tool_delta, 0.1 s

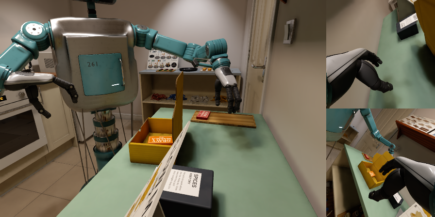R -310 163 533, 36 91 21, 82 -42 40, 69, tips 15 5 124, 21 89 125, 4 89 125. L 213 214 644, 0 100 0, -28 0 96, 70, tips 15 -4 124, 21 -89 126, 4 -90 126. Base. Camera 1162, -1 32 95, 100 3 0

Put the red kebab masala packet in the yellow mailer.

R508501495496504490501t500500500i500499500m500500500 L484483560501500496501t500500500i500500500m500500500 B500500500
